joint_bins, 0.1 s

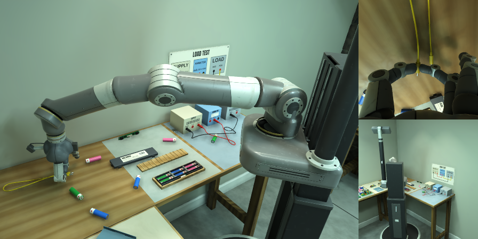R joints -26 77 -32 45 8 73 52, 795 156 37, 4 -10 -99, 37 -92 11, 4, tips 0 -15 158, 30 105 171, 0 12 160, -30 106 171. Torso joints 835. Base. Camera 217 895 753, 17 -87 -47, -97 -23 6

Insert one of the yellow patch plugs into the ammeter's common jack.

128 128 128 129 128 128 128 0 128 128 128 128 128 128 128 128 128 128 131 126 128 128 128 128
